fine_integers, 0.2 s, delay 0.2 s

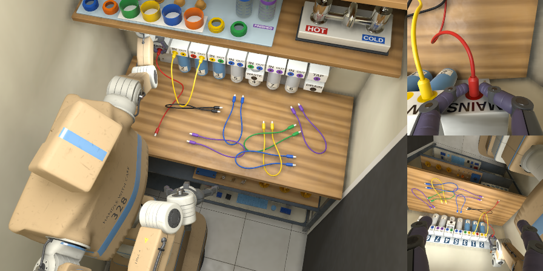R 297 38 536, -10 47 -87, -98 -21 0, 126, tips 0 -74 146, 0 74 147. L -68 751 207, 0 5 -100, -100 5 0, 14, tips 0 14 145, 0 -17 146. Base. Camera 473 -274 1622, -15 41 -90, 97 23 -6
29665,3810,53611,-21515,17424,5553,12610,0,-7445,14609,0,7365,14673,-6805,75140,20727,-21457,22498,573,1412,0,1393,14462,0,-1679,14615,0,0,0

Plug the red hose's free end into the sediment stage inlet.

29670,3817,53622,-21516,17428,5548,12610,0,-7436,14613,0,7360,14675,-6913,72862,23037,-22014,20505,2529,1856,0,1759,14566,0,-1748,14611,3,23,-1
